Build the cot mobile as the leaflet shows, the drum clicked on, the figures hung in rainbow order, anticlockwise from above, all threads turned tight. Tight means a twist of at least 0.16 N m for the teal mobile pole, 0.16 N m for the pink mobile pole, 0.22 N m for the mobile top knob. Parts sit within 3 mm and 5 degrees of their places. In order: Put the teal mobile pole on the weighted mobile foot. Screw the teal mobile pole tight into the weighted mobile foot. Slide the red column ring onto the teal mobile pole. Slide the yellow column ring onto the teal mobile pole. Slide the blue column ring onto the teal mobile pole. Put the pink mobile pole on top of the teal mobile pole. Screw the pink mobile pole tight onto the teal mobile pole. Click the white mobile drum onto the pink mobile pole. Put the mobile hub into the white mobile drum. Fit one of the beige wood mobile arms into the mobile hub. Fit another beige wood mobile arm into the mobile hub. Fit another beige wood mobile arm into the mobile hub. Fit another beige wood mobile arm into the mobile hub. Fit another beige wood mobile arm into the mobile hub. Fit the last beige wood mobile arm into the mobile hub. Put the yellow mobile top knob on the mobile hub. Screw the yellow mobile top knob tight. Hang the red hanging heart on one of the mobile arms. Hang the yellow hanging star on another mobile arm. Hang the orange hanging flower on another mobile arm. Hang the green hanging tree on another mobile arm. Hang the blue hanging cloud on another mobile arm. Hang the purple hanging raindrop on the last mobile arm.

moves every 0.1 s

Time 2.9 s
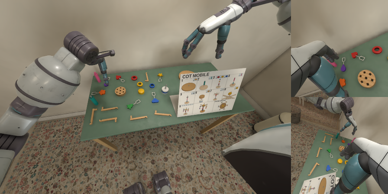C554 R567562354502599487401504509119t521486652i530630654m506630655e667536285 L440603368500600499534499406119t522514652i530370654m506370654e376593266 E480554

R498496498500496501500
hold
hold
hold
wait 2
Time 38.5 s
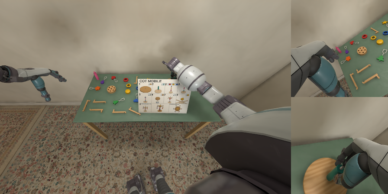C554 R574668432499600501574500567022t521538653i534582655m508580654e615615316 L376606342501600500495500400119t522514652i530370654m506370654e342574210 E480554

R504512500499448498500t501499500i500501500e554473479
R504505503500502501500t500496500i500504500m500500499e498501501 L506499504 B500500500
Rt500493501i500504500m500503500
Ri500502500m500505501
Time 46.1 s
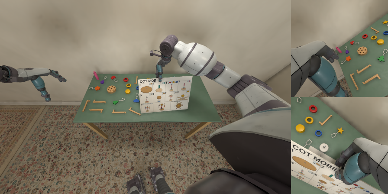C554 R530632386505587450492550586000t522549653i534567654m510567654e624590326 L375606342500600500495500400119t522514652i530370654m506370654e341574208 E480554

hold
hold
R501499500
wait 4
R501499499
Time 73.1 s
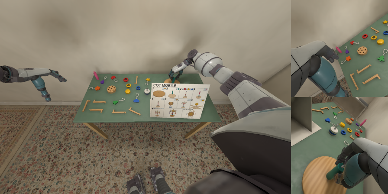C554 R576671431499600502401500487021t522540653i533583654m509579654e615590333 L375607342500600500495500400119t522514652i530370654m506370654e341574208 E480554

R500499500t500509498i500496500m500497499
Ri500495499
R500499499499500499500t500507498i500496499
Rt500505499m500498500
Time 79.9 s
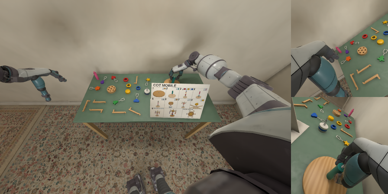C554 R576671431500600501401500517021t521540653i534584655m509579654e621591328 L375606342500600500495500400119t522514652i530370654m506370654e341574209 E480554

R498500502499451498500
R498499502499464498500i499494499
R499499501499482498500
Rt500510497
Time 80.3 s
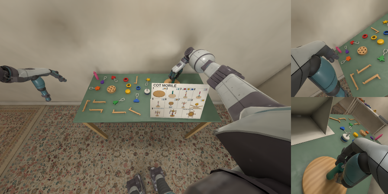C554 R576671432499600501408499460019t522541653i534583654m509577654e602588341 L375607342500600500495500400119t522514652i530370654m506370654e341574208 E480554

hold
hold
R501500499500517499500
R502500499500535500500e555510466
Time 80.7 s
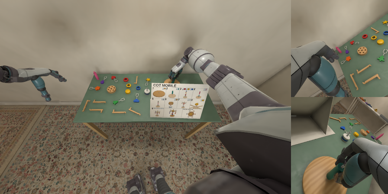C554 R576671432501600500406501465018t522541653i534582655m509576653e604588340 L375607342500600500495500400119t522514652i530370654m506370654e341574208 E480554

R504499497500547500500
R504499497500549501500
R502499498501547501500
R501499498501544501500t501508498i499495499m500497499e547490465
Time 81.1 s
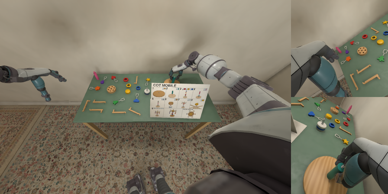C554 R576671431502600499404502529018t520542652i534583655m509578653e627590323 L375606342500600500495500400119t522514652i530370654m506370654e341574208 E480554

R501499498502539501500t500503500i500498500m500499500
R500499498502535501500t500499500i500501500m500501500
R500499499501517501500
R501500500501492501500m500501500
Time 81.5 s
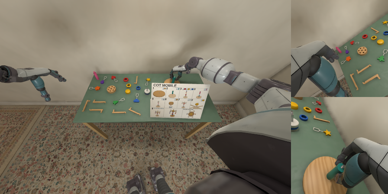C554 R576670430501600499426501567021t520540653i534584655m509579654e638585316 L375606342500600500495500400119t522514652i530370654m506370654e341574208 E480554

R501501502500472500500t500499500i500501500
R500501502500462500500t500498500i500502500m500502500e467519520
R498501502500458500500t501499500i499497499m500501500
R499501502500454500500t502504499i499495499m500498500
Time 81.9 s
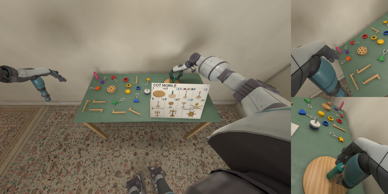C554 R576671431500600500404500527024t520539653i534586655m509581654e627592322 L375606342500600500495500400119t522514652i530370654m506370654e341574208 E480554

R498500502500453499500t502508498i499494499m500496499
R498500502499454499500t502510498i499493499m500495499
R498500502499461498500t501509498
R499499501499477498500
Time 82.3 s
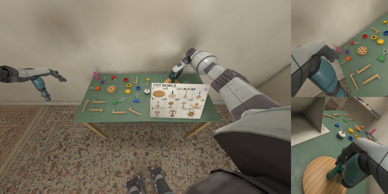C554 R576671432499600501406499466019t522541652i533583655m509578654e605590339 L375606342500600500495500400119t522514652i530370654m506370654e341574208 E480554

R500499500499491498500
Rt500510497
Rt500509498i500495499
R500500500500501499500
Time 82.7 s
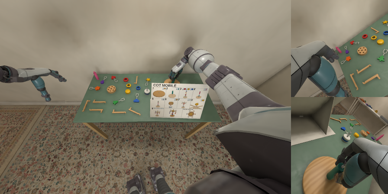C554 R575671432500600500409500459019t522541653i533583655m509578654e600588341 L375606342500600500495500400119t522514652i530370654m506370654e341574208 E480554

R501500499500514499500t500506499i500496499m500499500
R502500499500533499500t500506498e551511468
R504500498500546500500t500508498i499496499
R504500497501551501500t501509498i499495499m500497499
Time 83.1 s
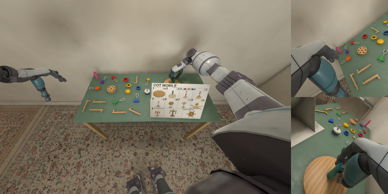C554 R576671431502600499400502495019t521542653i534583655m509578654e616591331 L375606342500600500495500400119t522514652i530370654m506370654e341574208 E480554

R502500497501549502500t501505499i499497499m500498499
R501500497501544501500t501499500i500499500m500499500e546492464
R501500498501537501500t501498500i500499500m500499500
R501499499501512501500i500501500m500501500
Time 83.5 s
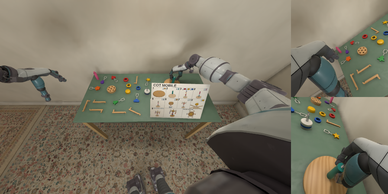C554 R576671431502600499415502553021t521540653i534584655m509579655e634590317 L375606342500600500495500400119t522514652i530370654m506370654e341574208 E480554

R501501500501484501500t500499500
R500501503501466501500t500498500i500501499m500501499
R499501503500461500500i499498499m500499499
R498500502500460500500t501503499i499496499m500497499
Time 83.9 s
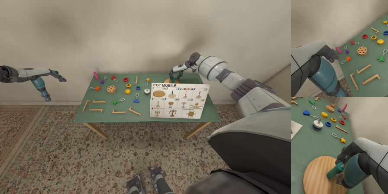C554 R576671431500600501402500522024t521539653i534586654m509581654e625592323 L375606342500600500495500400119t522514652i530370654m506370654e341574208 E480554

R498500502499460499500t501508498i499494499m500496499
R498500502499460499500t501511498i499493499m500495499
R498499502499463499500t501509498
R499499501499475499500i499494499m500496499
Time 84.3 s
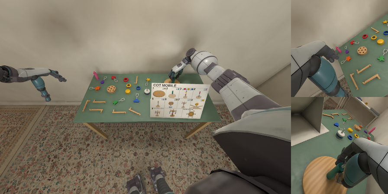C554 R576671432499600501405499468019t522542653i534584654m509578654e605590338 L375606342500600500495500400119t522514652i530370654m506370654e341574208 E480554

hold
hold
hold
R501500500500500499500
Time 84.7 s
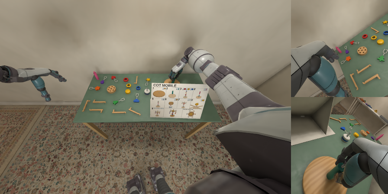C554 R576671432500600500409500459019t522542653i534583654m509577654e600588342 L375606342500600500495500400119t522514652i530370654m506370654e341574208 E480554

R500500500500502499500
R501500499500516499500e529504484
R502500498500534500500t500507498i500495499m500497499
R504500497500546501500t500503499i500498500m500499500
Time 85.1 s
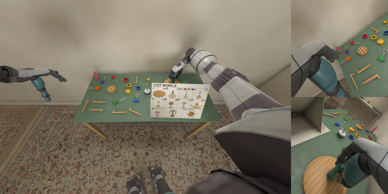C554 R576671432502600500404502472018t522542653i534583654m509577654e611590335 L375607342500600500495500400119t522514652i530370654m506370654e342574208 E480554

R503499497501548501500t501500500i500501500m500501500
R502499498501524501500t501499500
R500500500501493501500t500498500i499499499
R498501502500473501500t500503499i499495499m500496499
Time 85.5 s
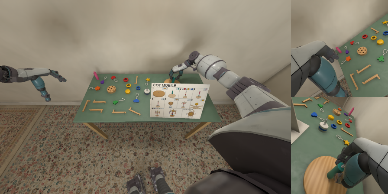C554 R576671432501600500401501513022t522541653i534586655m509580654e622592327 L375606342500600500495500400119t522514652i530370654m506370654e341574209 E480554

R498501502500467501500t501508498i499493499m500494498
R499500501500466500500t501510498i499493499m500495499
R499500501500467499500
R499500500499477499500
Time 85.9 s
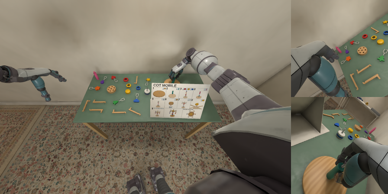C554 R576671432500600501405500467018t522542652i533584655m509577654e605590338 L375606342500600500495500400119t522514652i530370654m506370654e341574208 E480554

R499500500499490499500
hold
R501500500500500499500t501509497
hold
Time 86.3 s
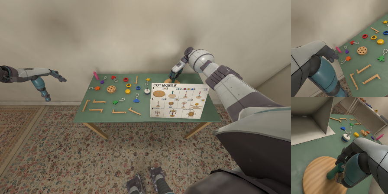C554 R576671432500600500409500459018t521542653i533584655m509577654e600588341 L375606342500600500495500400119t522514652i530370654m506370654e341574208 E480554

hold
R501500499500503499500t501512497i499492498m500495498
R501500499500507500500t502520493i499488497m500492496e513500493
R501500499500514500500t502522492i499487497m499490496
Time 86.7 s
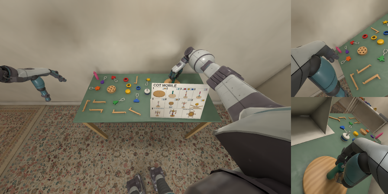C554 R576671432501600500407501463017t521542652i533583654m509577654e603589340 L375606342500600500495500400119t522514652i530370654m506370654e341574208 E480554

R502500499500521500500t503523492
R502500498500525500500i498487496
R502500498500526501500t504522492
R501500498501526501500
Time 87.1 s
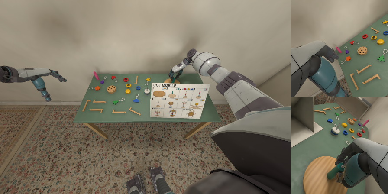C554 R576671432501600499400501493016t520543652i534583654m508576654e615592332 L375607342500600500495500400119t522514652i530370654m506370654e341574208 E480554

R501499498501525501500e534502475
R500499499501516501500
R500499499500507501500
hold
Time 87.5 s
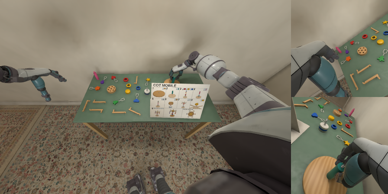C554 R576671431500600500401500516016t520543652i534583654m508576654e623592325 L375606342500600500495500400119t522514652i530370654m506370654e341574208 E480554

hold
hold
Rt502511496i499493498m500495498
R500500500500499500500t501500500i500499500m500499500
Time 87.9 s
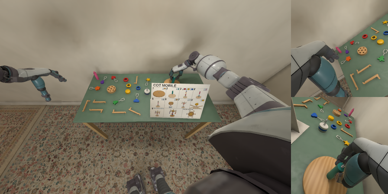C554 R576671431500600500401500517017t520543652i534583654m508576654e623592325 L375606342500600500495500400119t522514652i530370654m506370654e341574208 E480554

R500500500500498500500t500499500i500501500m500501500
R500500500500498500500
R500500500500497500500t500500499i500501500m500501500
R499500500500495500500t500499500i500501500m500501500
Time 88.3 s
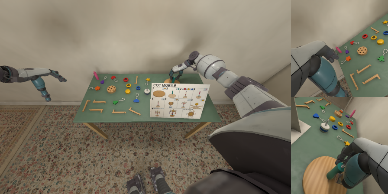C554 R576671431500600500401500513020t520541652i534585655m508577654e622592326 L375607342500600500495500400119t522514652i530370654m506370654e341574208 E480554

R499500500500488500500t500495500i500505500m500506500
R499500500500480499500t501497501i499500500m501502501
R498500501500475499500t502500500i499497500m501499500
R498500502500474499500t502507499i499494499m501495499
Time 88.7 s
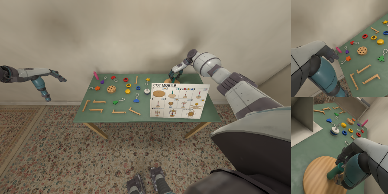C554 R576671432500600501401500485023t521538653i534585655m509579654e614592332 L375606342500600500495500400119t522514652i530370654m506370654e341574209 E480554

R498500502499474500500t501511498i499493499m500493498
R499500501499476499500t501509498
R499499500500484499500
Rt500509498i500495499
